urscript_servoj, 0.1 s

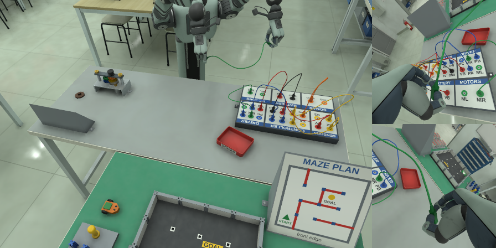R joints 139 -1 39 55 58 -44 -11, 615 -95 301, -12 17 -98, 94 -29 -17, 1, tips 16 29 89, 15 48 91, 6 38 53, -8 37 46. L joints 141 22 50 65 68 -32 -35, 593 222 303, -13 -14 -98, -97 -17 16, 3, tips 15 -28 90, 15 -48 91, 6 -38 52, -8 -36 47. Torso joints 646. Base. Camera 1552 -367 925, -68 12 -73, 23 97 -5
servoj([2.4307, -0.0182, 0.6754, 0.9674, 1.0085, -0.7723, -0.1897]) # right
rq_move(251) # right
set_thumb([0.016, 0.029, 0.089]) # right
set_index([0.015, 0.048, 0.091]) # right
set_middle([0.006, 0.038, 0.053]) # right
set_ring([-0.008, 0.037, 0.046]) # right
servoj([2.4528, 0.3839, 0.8643, 1.1336, 1.1953, -0.5585, -0.6178]) # left
rq_move(247) # left
set_thumb([0.015, -0.028, 0.090]) # left
set_index([0.015, -0.048, 0.091]) # left
set_middle([0.006, -0.038, 0.052]) # left
set_ring([-0.008, -0.036, 0.047]) # left
set_torso([0.646])
set_base([0.000, 0.000, 0.0000])

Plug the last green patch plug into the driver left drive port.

servoj([2.2541, -0.1693, 0.5414, 0.5919, 0.8903, -0.9649, -0.1438]) # right
rq_move(255) # right
set_thumb([0.017, 0.044, 0.081]) # right
set_index([0.019, 0.033, 0.081]) # right
set_middle([0.006, 0.038, 0.052]) # right
servoj([2.4443, 0.4759, 0.8741, 1.1679, 1.1748, -0.5281, -0.5772]) # left
rq_move(255) # left
set_thumb([0.015, -0.034, 0.086]) # left
set_index([0.016, -0.041, 0.087]) # left
set_middle([0.006, -0.037, 0.053]) # left
